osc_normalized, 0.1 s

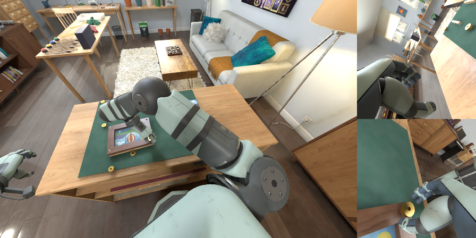R 441 -80 68, 0 -1 -100, -93 -37 0, 39, tips 12 14 105, 20 65 106, 5 66 106, -8 34 55. L 524 329 157, 41 10 -91, -89 27 -37, 47, tips 12 -10 104, 17 -69 105, 3 -69 105, -11 -69 102. Base. Head -34 52. Camera 118 -40 600, 51 -34 -79, -56 -83 0

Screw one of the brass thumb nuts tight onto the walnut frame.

[0.001, 0.000, 0.004, -0.002, 0.000, 0.032, 0.03, 0.000, 0.000, 0.000, 0.000, 0.000, 0.000, 0.000, 0.000, 0.000, 0.000, 0.000, 0.000, 0.000, 0.000, 0.000, 0.000, 0.000, 0.000, -0.17, 0.000, 0.000, 0.000, 0.000, 0.000, 0.000, 0.000, 0.000, 0.000, 0.000, 0.000, 0.000, 0.000, 0.000, 0.000, 0.000, 0.000]
